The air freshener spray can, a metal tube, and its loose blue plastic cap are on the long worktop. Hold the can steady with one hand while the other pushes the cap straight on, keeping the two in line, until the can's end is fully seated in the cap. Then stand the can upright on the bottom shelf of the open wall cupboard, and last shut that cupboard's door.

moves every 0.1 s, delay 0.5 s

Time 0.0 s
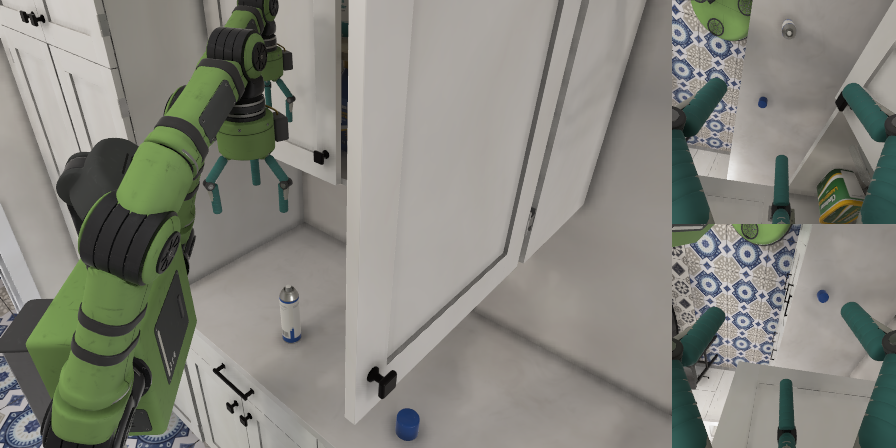C533 R464603418500600500497500600102e440582363 L460603510500600500497500600102e437582454

hold
R500501500 L500501500
R500504500e500504500 L500504500e500504500
R500509500e500509500 L500509500e500509500
R500514500e500515500 L500514500e500515500
R500519500e500520501 L500519500e500520500
R500524500e500524500 L500524500e500524500
R500529500e500526498 L500529500e500527498
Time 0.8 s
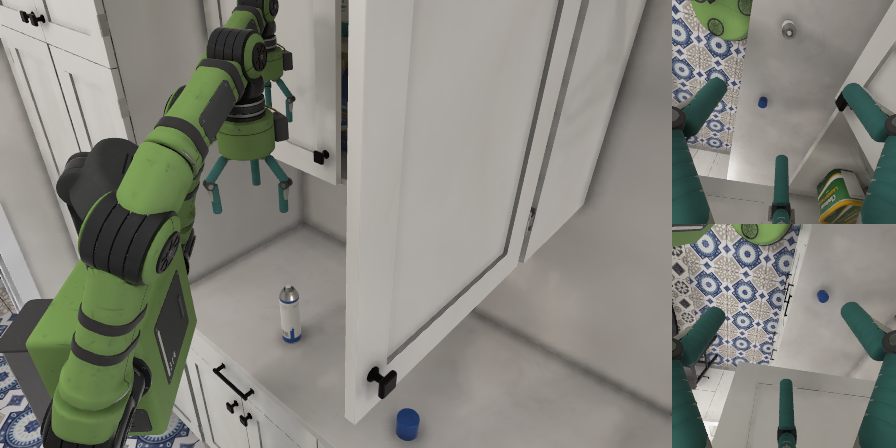C533 R464603418500600500497500600102e440582363 L460603510500600500497500600102e437582454

R500533500e501527495 L500533500e501528496
R500531500e501527497 L500531500e501527497
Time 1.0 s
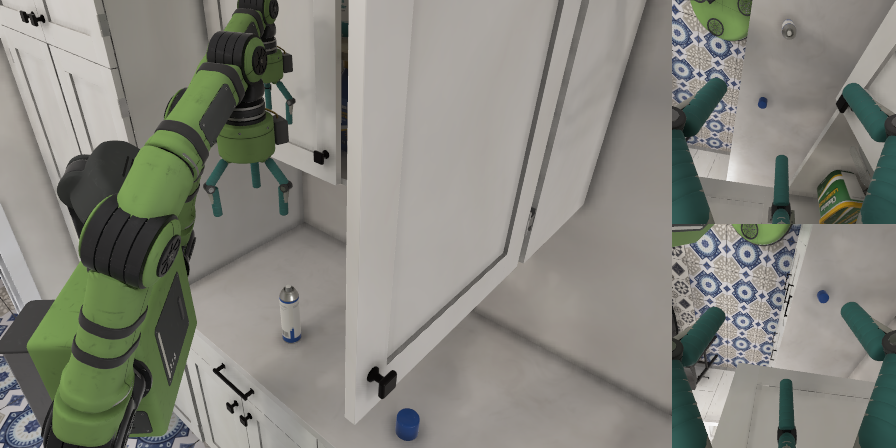C533 R464605418500600500497500600102e440583363 L460605510500600500497500600102e437583454

R500528500e500526499 L500528500e500527499
R500525500e500526500 L500526500e500526500
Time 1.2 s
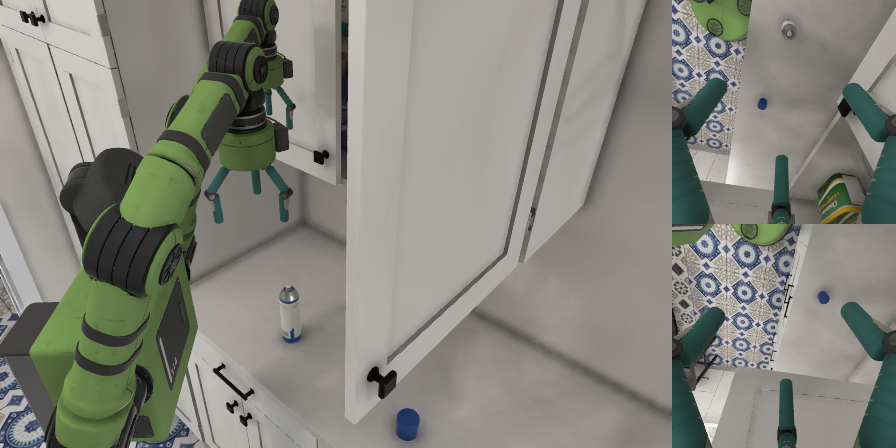C533 R464608418500600500497500600102e440586363 L459609510500600500497500600102e437586454

R500526500e500526500 L500526500e500526500
R500527500e500526500 L500526500e500526500
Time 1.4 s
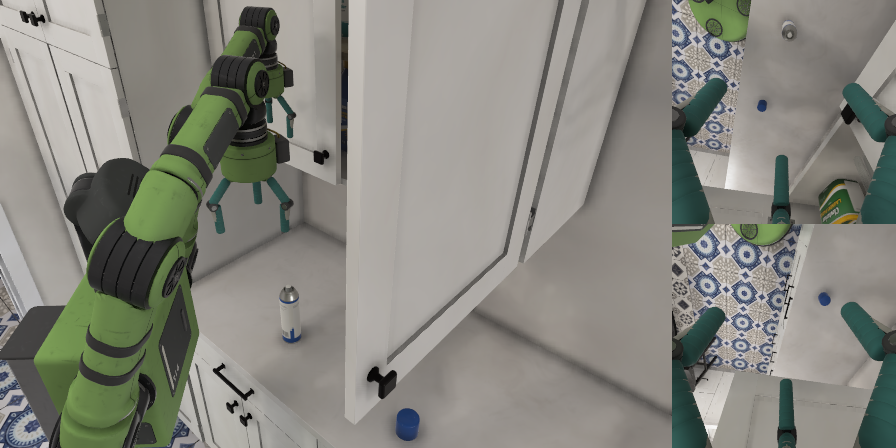C533 R464614418500600500497500600102e440590363 L459614510500600500497500600102e437590454

R500526500e500526500 L500526500e500526501
R500526500e500526500 L500526500e500526500
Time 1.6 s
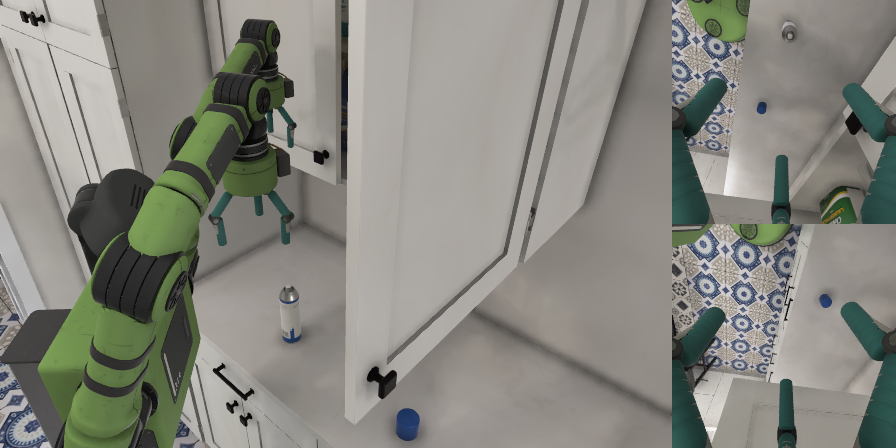C533 R464618418500600500497500600102e440595362 L459618510500600500497500600102e437595453

R500525500e500526500 L500526500e500526500
R500525500e500526501 L500525500e500526501
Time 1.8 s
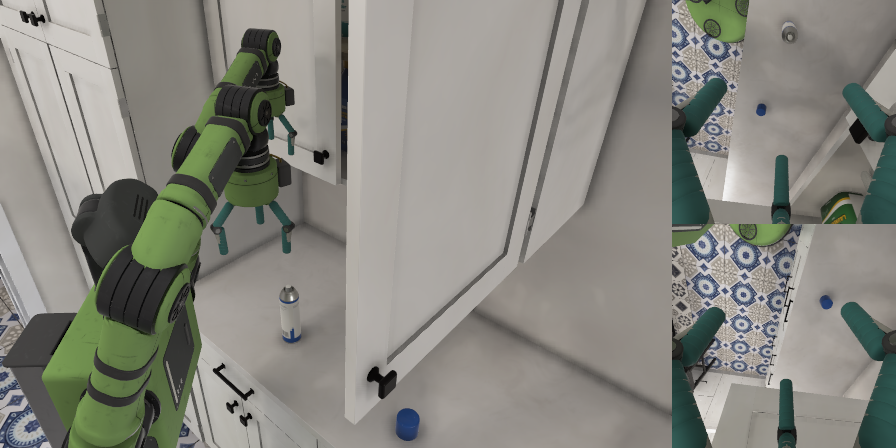C533 R464623418500600500497500600102e440599362 L460624510500600500497500600102e437600453

R500526500e500526500 L500526500e500526500
R500526500e500526500 L500526500e500526500
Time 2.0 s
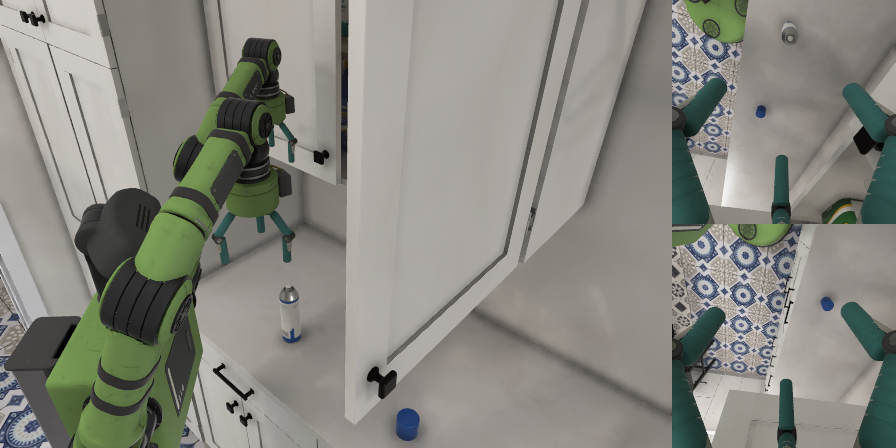C533 R464628418500600500497500600102e440604362 L459628510500600500497500600102e437604453

R500526500e500526500 L500526500e500526500
R500526500e500526500 L500526500e500526500
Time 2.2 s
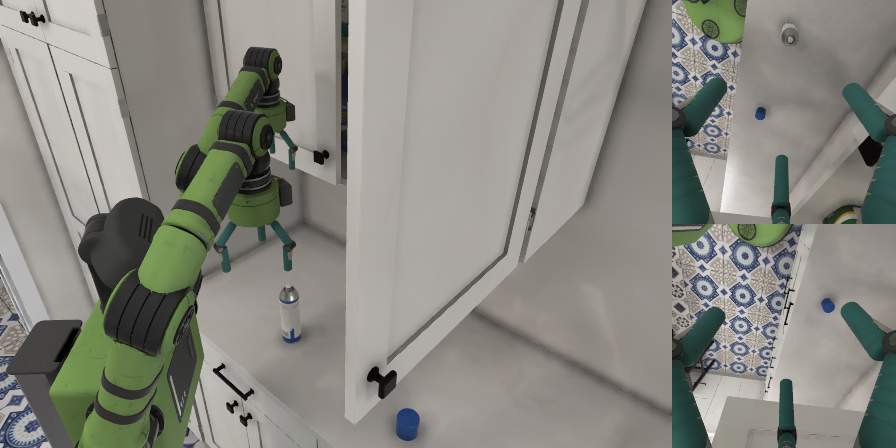C533 R464632418500600500497500600102e440608362 L460633510500600500497500600102e437608453

R500526500e500526500 L500525500e500526500
R500525500e500526501 L500525500e500526501
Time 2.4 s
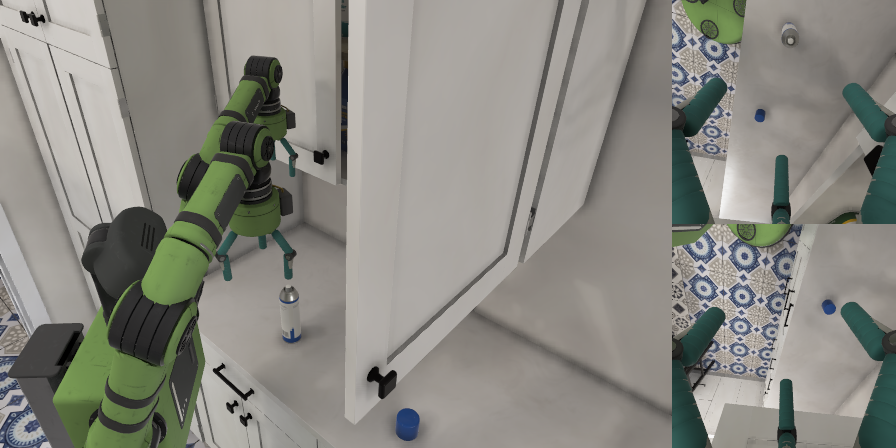C533 R464637418500600500497500600102e440613362 L460637510500600500497500600102e437613453

R500525500e500526500 L500525500e500526500
R500526500e500526500 L500526500e500526500
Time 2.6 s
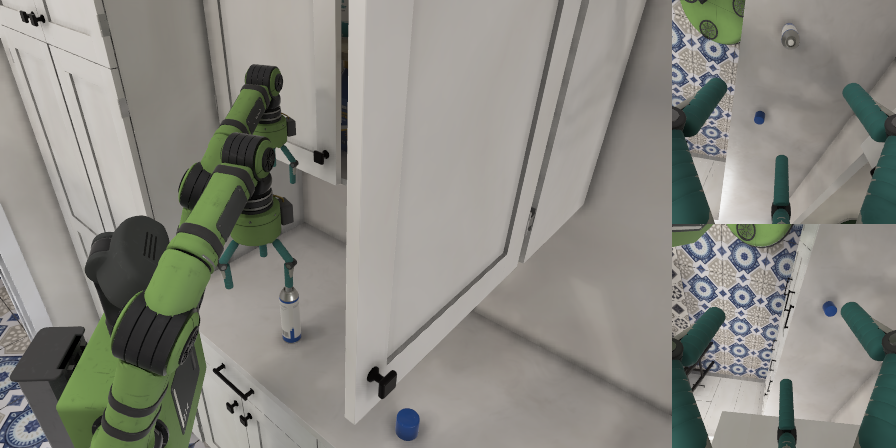C533 R464641418500600500497500600102e440617362 L460642510500600500497500600102e437617453

R500527500e500526500 L500527500e500526500
R500526500e500526500 L500526500e500526500
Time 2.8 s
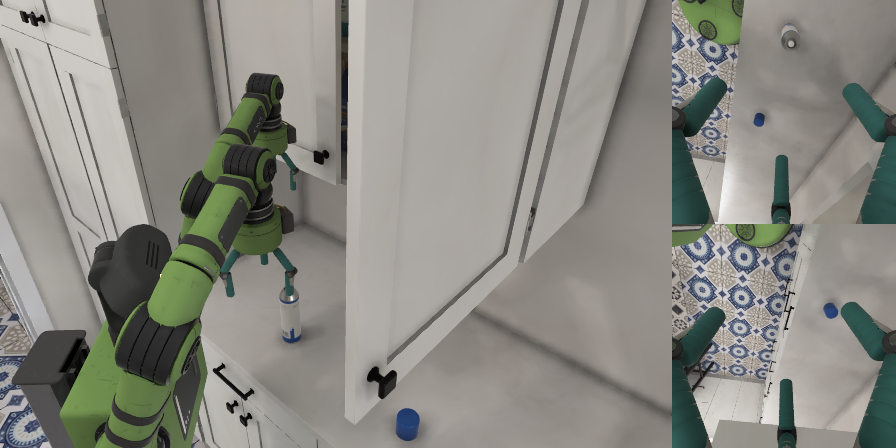C533 R464646418500600500497500600102e440622362 L460646510500600500497500600102e437622453

R500525500e500526500 L500525500e500526500
R500525500e500526500 L500525500e500526500
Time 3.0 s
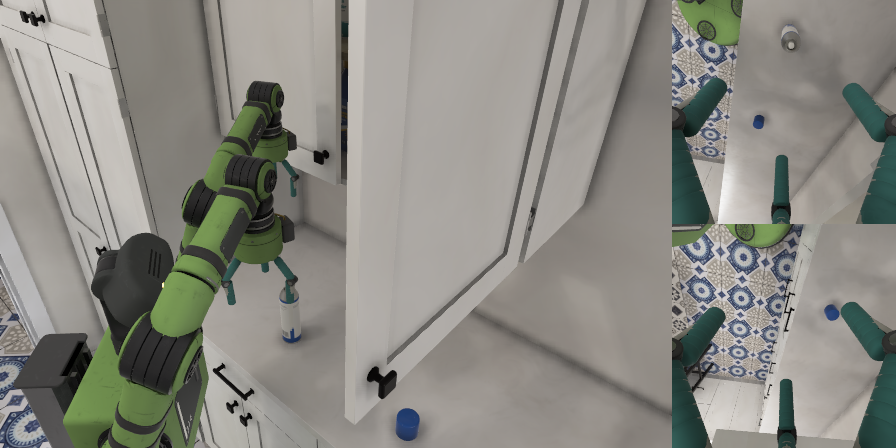C533 R464650418500600500497500600102e440626362 L460650510500600500497500600102e437626453

R500526500e500526500 L500526500e500526500
R500526500e500526500 L500526500e500526500
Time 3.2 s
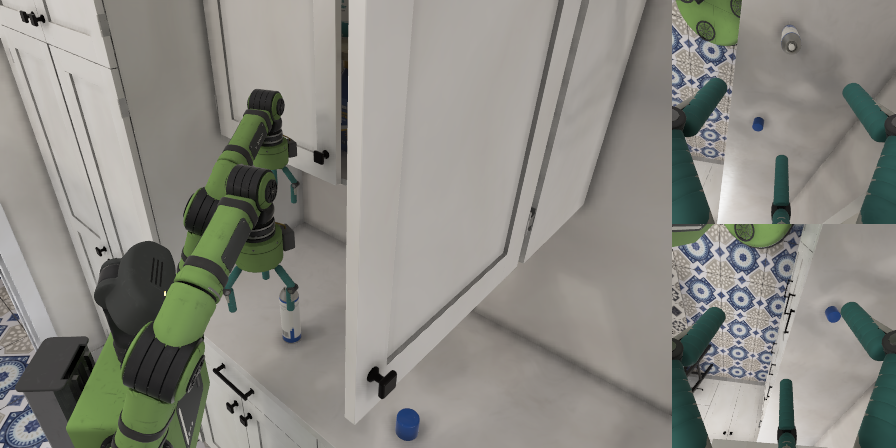C533 R464655418500600500497500600102e440630362 L460655510500600500497500600102e437631453

R500526500e500526500 L500526500e500526500
R500525500e500526501 L500525500e500526501
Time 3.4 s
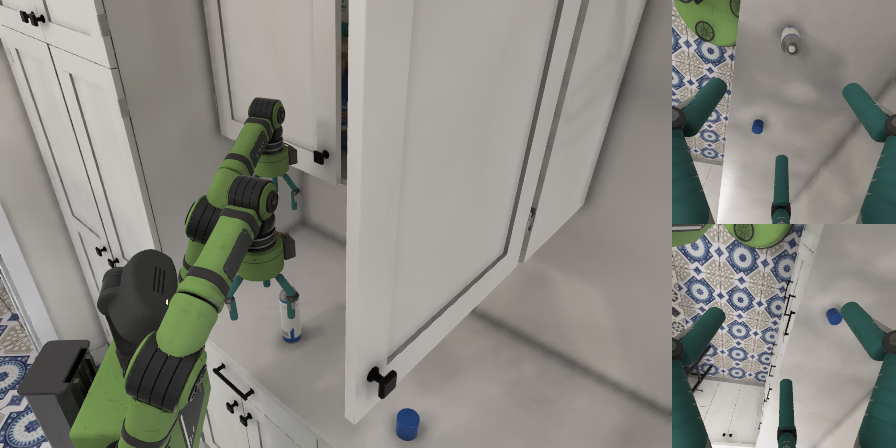C533 R464659418500600500497500600102e440635362 L460659510500600500497500600102e437635453

R500522500e499526503 L500522500e499526502
R500518500e499525505 L500518500e499524504
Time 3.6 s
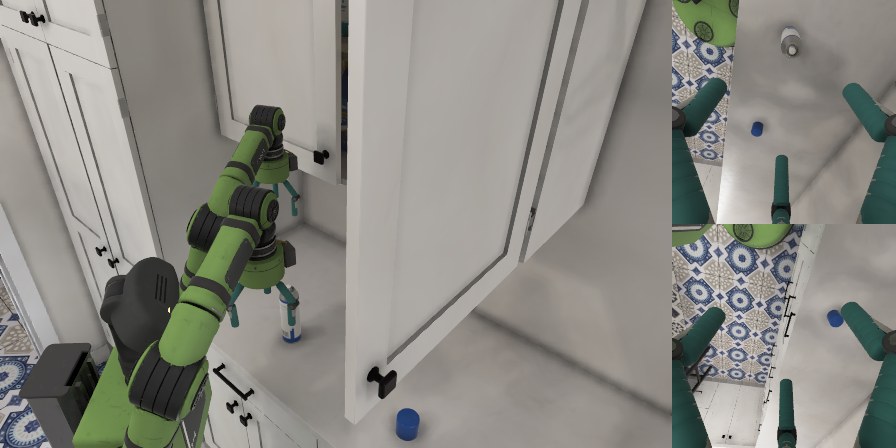C533 R464663418500600500497500600102e440639362 L460664510500600500497500600102e437639453

R500513500e499518504 L500513500e499517503
Re500510502 Le499510502
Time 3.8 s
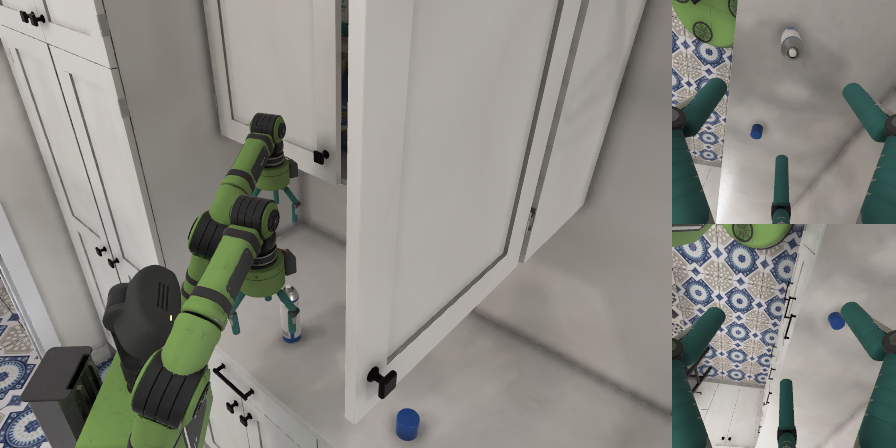C533 R464668418500600500497500600102e440644362 L460668510500600500497500600102e437644453

hold
hold
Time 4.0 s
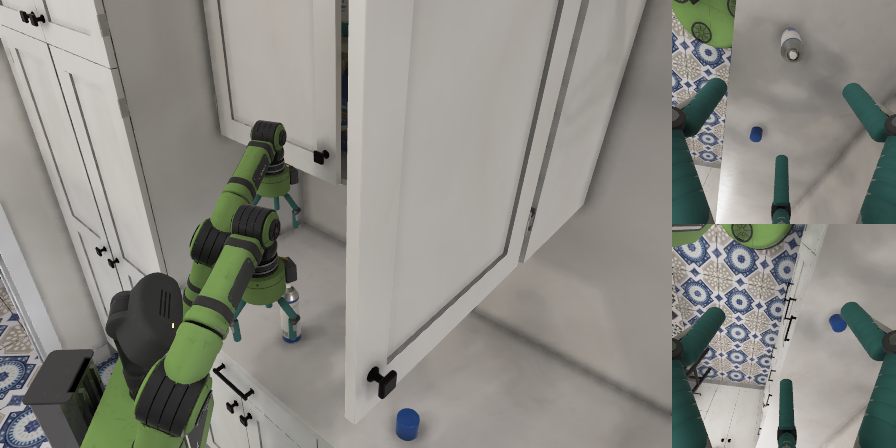C533 R464672418500600500497500600102e440648362 L460672510500600500497500600102e437648453

hold
hold
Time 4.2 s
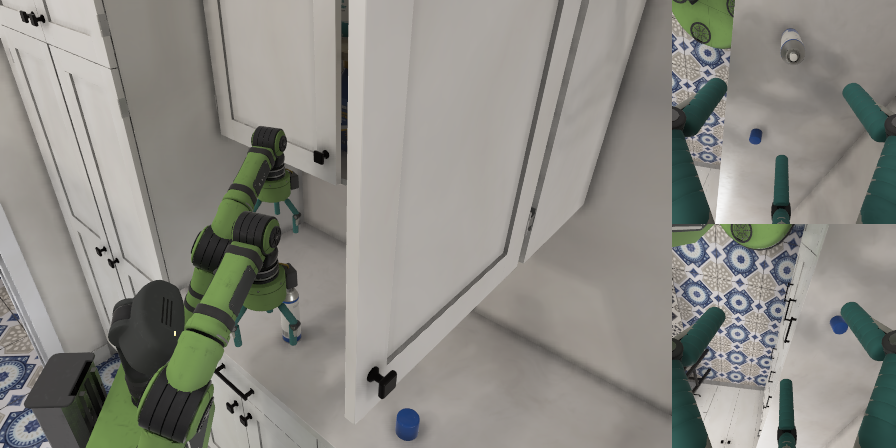C533 R464675418500600501497499600102e440653362 L460675510500600500497500600102e437653454

R503506500 L501505503500502497500
R507511500 L501509506501504495500
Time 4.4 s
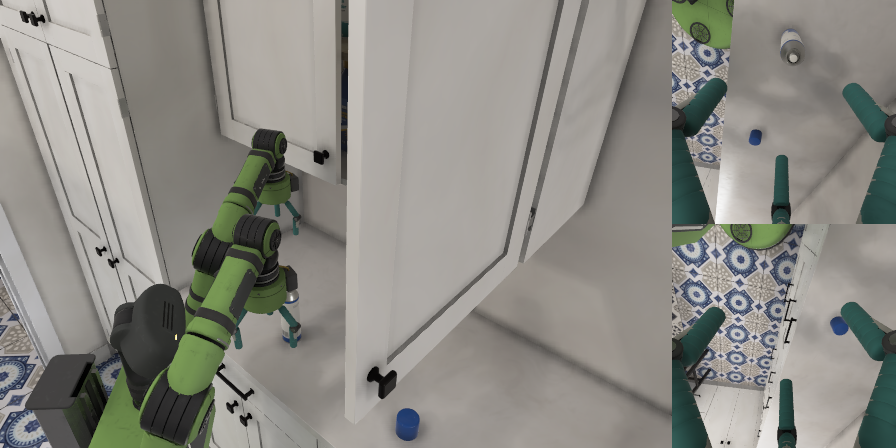C533 R464676418500600500497500600102e440655363 L460676510500600500497500600102e437655454

R513520500501500499500 L501516511502508490500
R518526501 L501520514503511487500
R522532501502500499500 L501524517503513484500e487497493
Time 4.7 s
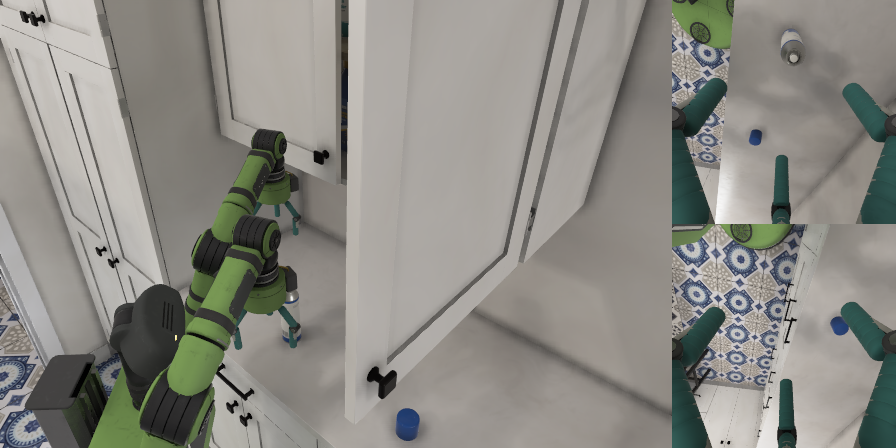C533 R464676418500600500497500600102e440655363 L460676510500600500497500600102e436655454

R525534502502500499500 L501526518504514483500e493498495
R528535503502500499500 L500527519504515482500e499500497
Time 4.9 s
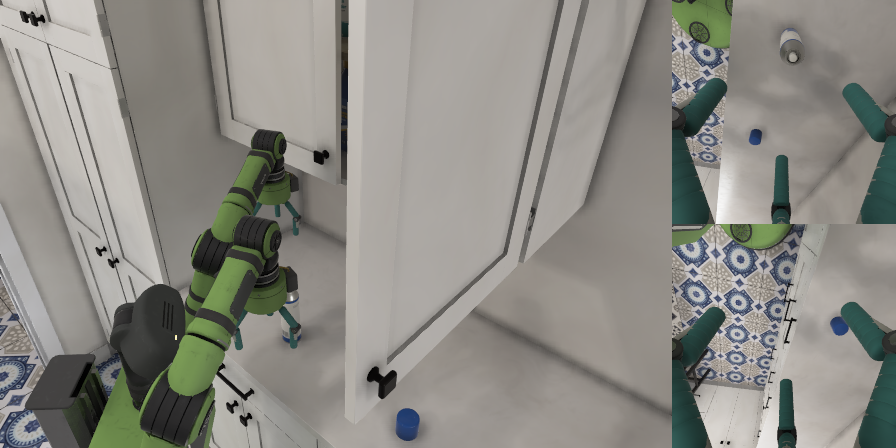C533 R465677418500600500497500600102e440655363 L460677510502600500498500600102e436655454

R530535504502500499500 L499527518504516482500e502500499
R531535504502500499500 L498527517505516482500e503500503
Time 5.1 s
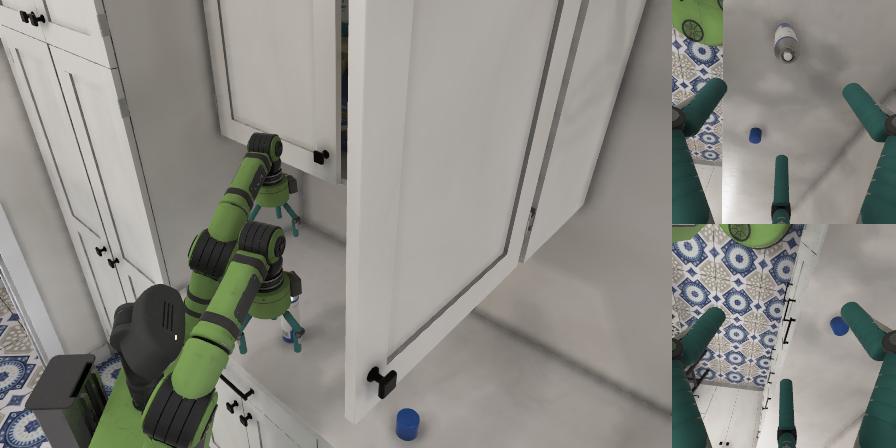C533 R467680418501600501497499600102e441656362 L460680512507600501503499600102e435655453

R532534505502501499500 L497527515505516483500e503500507
R532534506503501499500 L496526514505516483500e503500510
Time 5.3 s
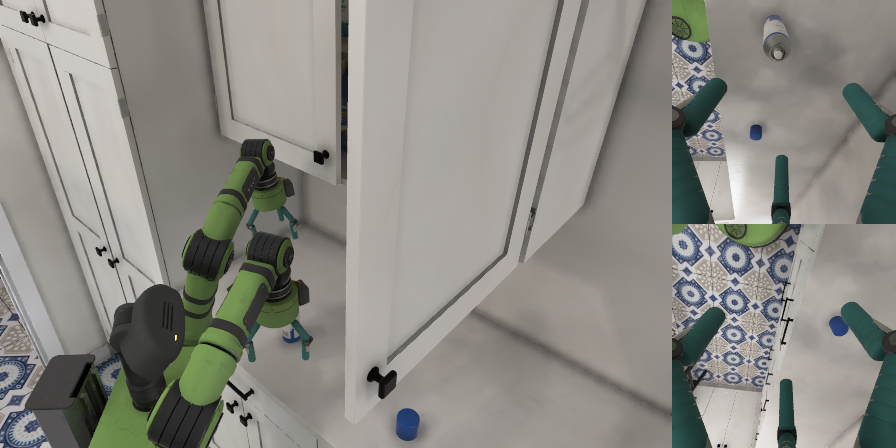C533 R471686418501600502497498600102e443656359 L460684515517599501511497599102e432654452

R534534506502500498500 L495526513505516483500e503500515
R534534507502500498500 L495527511505517483500e503500519
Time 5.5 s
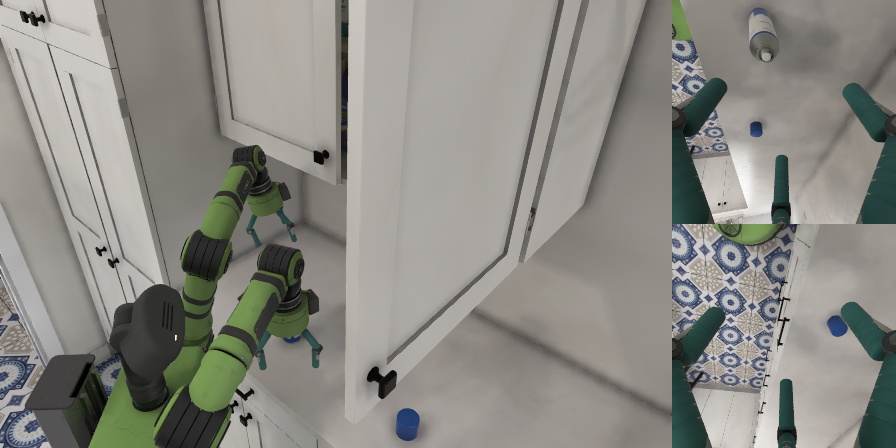C533 R476692419502600503497497600102e446658357 L460689518528596502519493598102e432654452

R536533508502500498500 L494527510506517483500e503500523
R536533509 L494528509506517484500e504501527
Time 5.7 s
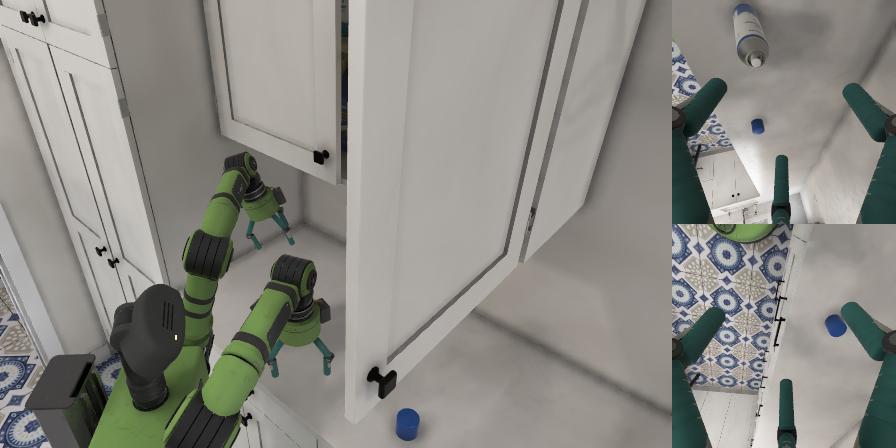C533 R481698419502600504497496600102e450659357 L460693521538592501528488595102e432654452

R536533509502500499500 L493528507506516484500e504502531
R536533509503500498500 L494529505506516483500e504504535
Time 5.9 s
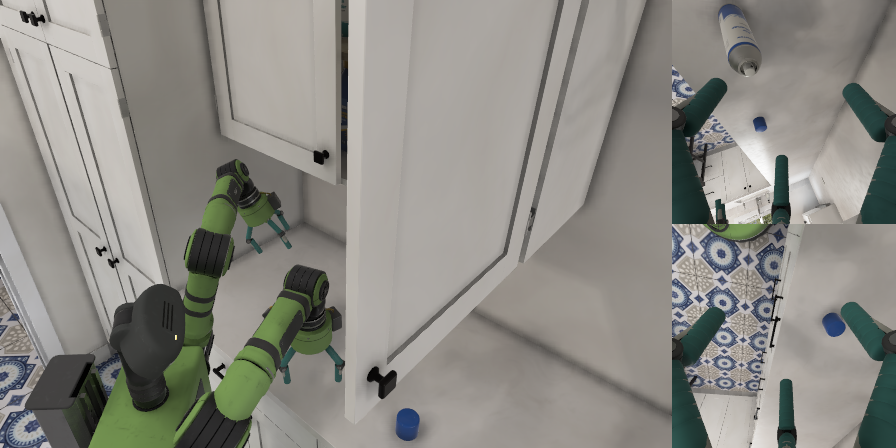C533 R486704420502600505498495600102e453661357 L459698523547588499535482592102e433654454

R537533508 L494530503505516483500e504506539
R537533509502500498500 L493531502506516483500e499506542
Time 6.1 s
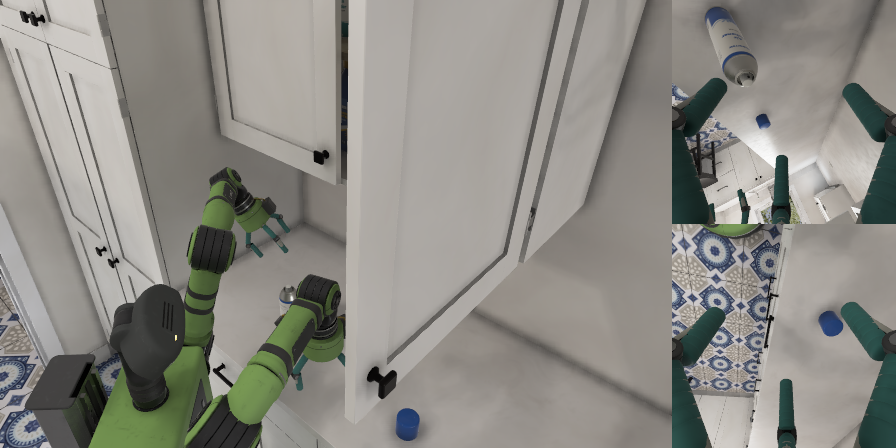C533 R492710421503600506498494600102e456664357 L458702525556583496542476588102e433654457

R536533509502500498500 L494532500506516483500e496508544
R536533510 L494533498506516482500e493509546
